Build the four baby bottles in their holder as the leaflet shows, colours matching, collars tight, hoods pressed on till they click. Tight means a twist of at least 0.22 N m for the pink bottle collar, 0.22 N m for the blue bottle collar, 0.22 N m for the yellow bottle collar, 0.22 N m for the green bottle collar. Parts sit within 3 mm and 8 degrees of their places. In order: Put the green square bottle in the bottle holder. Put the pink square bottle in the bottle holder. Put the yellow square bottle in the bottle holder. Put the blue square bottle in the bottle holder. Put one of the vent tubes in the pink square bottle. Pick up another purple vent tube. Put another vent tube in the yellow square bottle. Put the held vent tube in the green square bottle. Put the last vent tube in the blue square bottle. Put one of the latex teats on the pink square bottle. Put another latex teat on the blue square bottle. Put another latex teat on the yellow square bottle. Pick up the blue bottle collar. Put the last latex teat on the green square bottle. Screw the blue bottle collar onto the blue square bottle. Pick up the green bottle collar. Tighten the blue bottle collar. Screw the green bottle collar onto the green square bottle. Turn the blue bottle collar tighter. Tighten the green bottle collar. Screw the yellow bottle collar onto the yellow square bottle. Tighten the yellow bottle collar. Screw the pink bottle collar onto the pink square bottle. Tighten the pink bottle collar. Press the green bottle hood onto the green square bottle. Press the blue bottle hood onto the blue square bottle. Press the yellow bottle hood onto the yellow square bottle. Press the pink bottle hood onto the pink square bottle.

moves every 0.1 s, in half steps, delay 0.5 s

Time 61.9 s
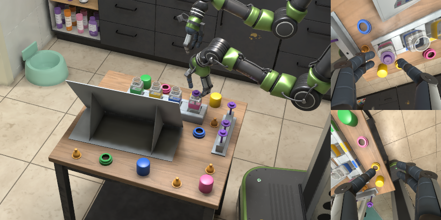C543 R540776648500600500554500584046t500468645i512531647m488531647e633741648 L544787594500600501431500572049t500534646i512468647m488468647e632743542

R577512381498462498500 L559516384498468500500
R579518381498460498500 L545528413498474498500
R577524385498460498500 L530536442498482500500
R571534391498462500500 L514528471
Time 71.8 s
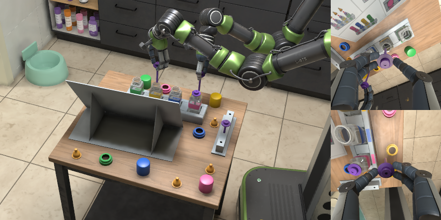C543 R548785618500600500531500595029t500476645i512522647m488522646e633763640 L502769610500600499442501582030t500524646i512478646m488476646e588738561

L502582500
L502576498
L504562498
L504548498
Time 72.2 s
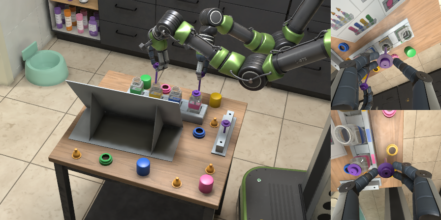C543 R548785618500600500531500595029t500476645i512522647m488522646e633763640 L502771610500600499443500582030t500524646i512478646m488476647e588738561

L502532500
L502522500
L502514500
L502510500
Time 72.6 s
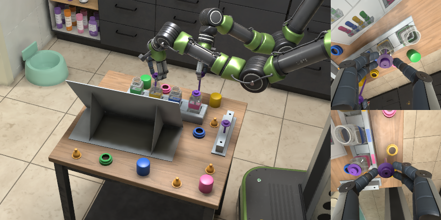C543 R548785618500600500531500595029t500476645i512522647m488522646e633763640 L501784610500600499443501582030t500524646i512478646m488476647e590740560

hold
hold
hold
Lt500499500i500501500m500502500
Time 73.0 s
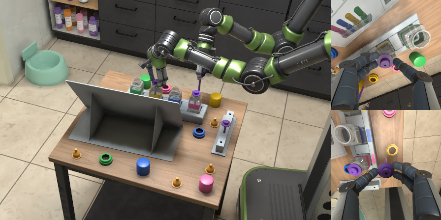C543 R548785618500600500531500595029t500476645i512522647m488522646e633763640 L502791610500600499443501582030t500524646i512478646m488476647e591741560

L502500498500502500500t500501500i500501500m500501500
Lt500502500i500498500m500498500
L502498498500500500500t500503500i500497500m500497500
Lt500504500i500495500m500495500
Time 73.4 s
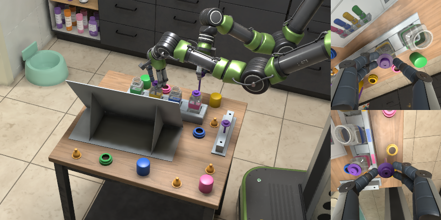C543 R548785618500600500531500595029t500476645i512522647m488522646e633763640 L502793610500600500443500582030t500523646i512478646m488476647e591741560

L502490500t500507500i500492500m500493500
L504468498m500495500
L508442494
L526420470500496500500
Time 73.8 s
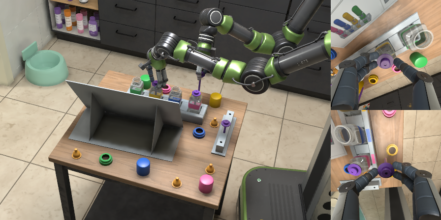C543 R548785618500600500531500595029t500476645i512522647m488522646e633763640 L502793610500600499443501582032t500525646i512477646m488475647e591741560

L546410443500494500500
L569422413500490500500
R502494498500502500500 L581438395500488500500
R496470498500506500500 L591458384500488498500
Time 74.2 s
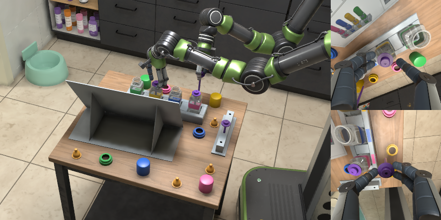C543 R548785618500600500531500595029t500476645i512522647m488522646e633763640 L502790610500600499443500582046t500532646i512470646m488469647e591741560

R486440499500512500500 L594470380500486498500
R456414499500524500500 L594480378500484498500
R424404497500534500500 L594488380500482498500
R391416495500542500500 L593492384498482496500
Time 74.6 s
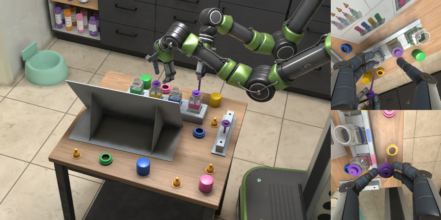C543 R548785618500600500531500595029t500476645i512522647m488522646e633763640 L509776600499600500440499580047t500533646i512469646m488468647e595746556

R369438494500548500500 L587496392498482496500
R355462493500550502500 L572498409498484498500
R349478494500552502500 L556500430500488498500
R347490494502550502500 L535500460
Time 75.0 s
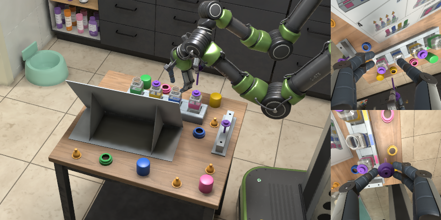C543 R543775618500600500540500592029t500476645i512522647m488522646e628762640 L525771580499600501433499574047t500533646i512469646m488468647e608757546

R347496496502548502500 L517500481
R351498496502544504500
R364502497500538504500
R396514497500528504500
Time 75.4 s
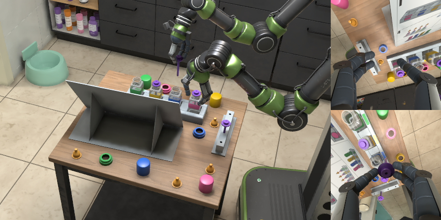C543 R520765617501600500564499577029t500476645i512522647m488522646e609752638 L539770562499600500426499567047t500533646i512469646m488468647e621763538

R434526498500518504500
R468524498
R490516501500504504500
R500504500
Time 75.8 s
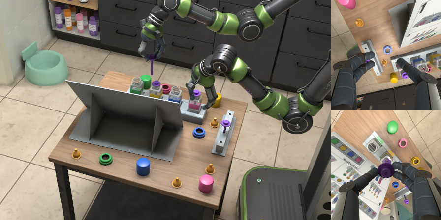C543 R494764616502600501583498556029t500476645i512522647m488522646e592737635 L542770558500600500425500566047t500533646i512469646m488468647e625764536

hold
hold
R502516502502500500500
R504534504504500500500
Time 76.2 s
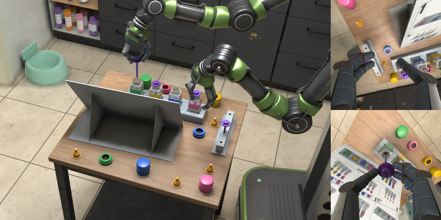C543 R482768615501600500588499547029t500476645i512522647m488522646e582724633 L542770558500600500425500566047t500533646i512469646m488468647e625764536

R504562504
R504578504
R504584502
R504576502
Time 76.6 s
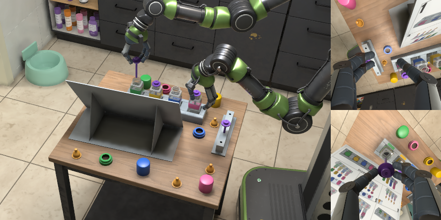C543 R482768615500600500589500546029t500476645i512522647m488522646e583725633 L542770558500600500425500566047t500533646i512469646m488468647e625764536

R504562502
R504546500
R502532500
R502520500
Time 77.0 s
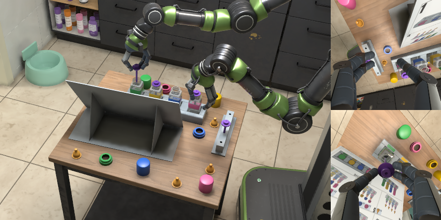C543 R482779616501600502589498546029t500476645i512522647m488522646e583726633 L542770558500600500425500566047t500533646i512469646m488468647e625764536

R502514500
R504508502
R504504502
hold
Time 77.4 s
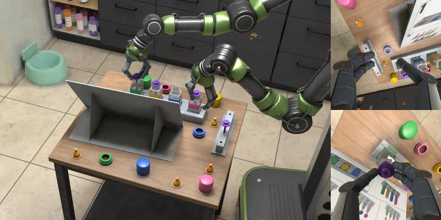C543 R482790616501600502589498546029t500476645i512522647m488522646e583726633 L542770558500600500425500566047t500533646i512469646m488468647e625764536

hold
hold
Rt500504499i500497499 L532498506500502500500t500502500i500498501m500499500
R502498500500502500500t500501500i500499500m500499500 L567502510500506500500
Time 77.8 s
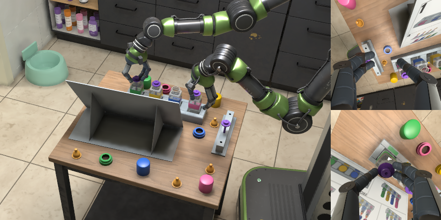C543 R482793616500600502589499546029t500476645i512522647m488522646e583725633 L542770558500600500425500566047t500533646i512469646m488468647e625764536

Rt500499500i500501500m500501500 L607514515500510500500
R504496500500500500500t500498500i500502500m500502500 L628532520500514500500
R504496500500498500500t500496500i500503500m500503500 L623560518500514500500
R504492500t500496500i500504500m500504500 L603584515500512500500
R508468501t500494500i500507500m500507500 L567590510500508500500
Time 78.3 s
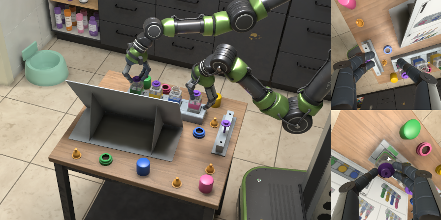C543 R482793616500600502589499546029t500476645i512522647m488522646e583725633 L543770558500600500425500566048t500533646i512468646m488468647e626764536

R518446501m500506500 L534580504
R548440501500498500500m500505500 L512550501500502500500
R582448501500496500500 L504524502
R612460501500494500500
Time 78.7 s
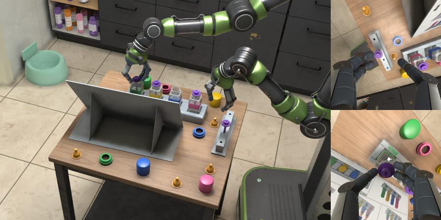C543 R482793616501600502589498546034t500473646i512524647m488524646e583724633 L562775561500600500429500571050t500534646i512467647m488468647e645768534

R636470501500492500500
R652480500498490498500 L504498500
R660488500498488498500
R662492502498488498500
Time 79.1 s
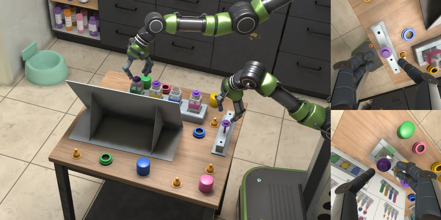C543 R484786616500600502588499547046t500468646i512531647m488530646e586730633 L570789562500600500432500573050t500534646i512467647m488468647e659767530

R662496502500488498500
R662500502500488496500
R662504500500486496500
R658508500498486496500
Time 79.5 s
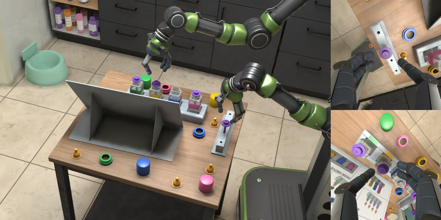C543 R505780616499600502586500551047t500468646i512531647m488531646e604748635 L570790563500600500432500574050t500534646i512467647m488468647e660767530

R652514500498486498500
R634520501498486498500
R604530501500488498500
R568530500
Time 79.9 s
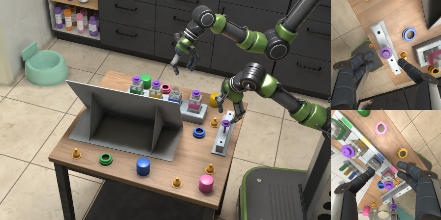C543 R533779616499600501582500557047t500468646i512531647m488531646e625761637 L571790562500600500432500574050t500534646i512467647m488468647e660767530

R536522500
hold
hold
hold
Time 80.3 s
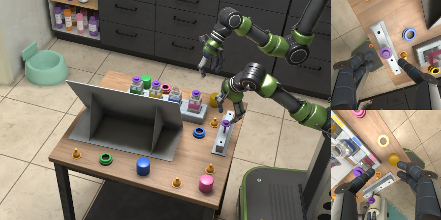C543 R559781616499600500578501563047t500468646i512531647m488531646e648767640 L571790562500600500432500573050t500534646i512467647m488468647e660767530

R502498500
L502506500
L500524498
L498538496
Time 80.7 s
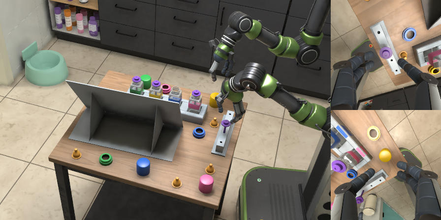C543 R568785616500600500575500566047t500468646i512531647m488531646e657768642 L570790562500600500432500573050t500534646i512467647m488468647e660767530

L498544496
L500540498
L502532500
L504522500
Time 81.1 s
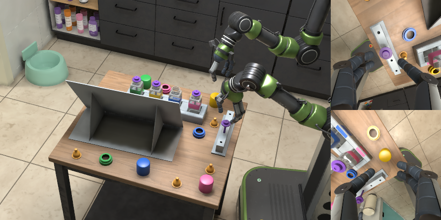C543 R568785616500600500575500566047t500468646i512531647m488531646e657768642 L570791562500600500432500574050t500534646i512467647m488468647e660767530

hold
L502504500
hold
hold
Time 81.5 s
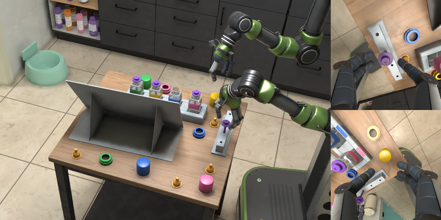C543 R567785616500600500576500566047t500468646i512531647m488531646e657768642 L570798562500600500432500574050t500534646i512467647m488468647e662767530

hold
Lt500495500i500506500m500506500
hold
Lt500494500i500506500m500506500
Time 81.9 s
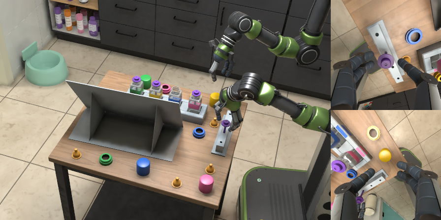C543 R568785616500600500576500566047t500468646i512531647m488531646e657768642 L570800562500600500432500573050t500534646i512467647m488468647e663767530

Lt500494500i500506500m500506500
Lt500494500i500506500m500506500
Lt500494500i500506500m500506500
Lt500497500i500506500m500503500
Lt500500499i500506499m500501499
Lt500497499i500502499m500503499
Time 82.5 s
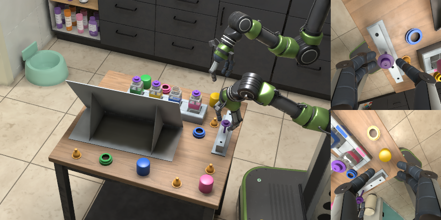C543 R568785616500600500576500566047t500468646i512531647m488531646e657768642 L570800562500600500432500573041t500530646i512472647m488473647e663767530

Lt500493498i500503498m500505498
L502486500t500493499i500501499m500504499
L502460500i500502499
L500424502t500495499i500503499
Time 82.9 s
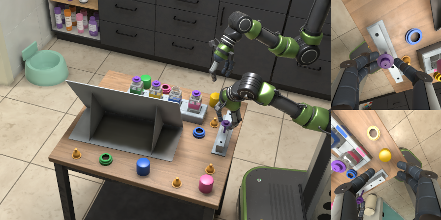C543 R568785616500600500576500566047t500468646i512531647m488531646e657768642 L570800562500600500432500573031t500525646i512478647m488477648e663767530

L498390504t500496499m500505499
L485374515500502500500
L462376534500506500500
L435394556500508498500t500495499
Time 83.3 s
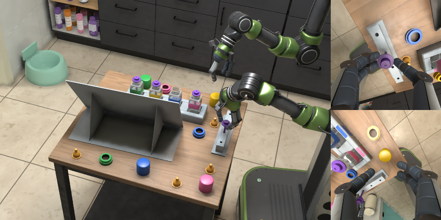C543 R567785616500600500576500566047t500468646i512531647m488531646e657768642 L570800562500600500432500573029t500524646i512479647m488477647e663767530

L415418576500510498500
L401442587500510498500i500504500m500506499
L396460593500510500500t500494498i500504499
L392472597500508500500
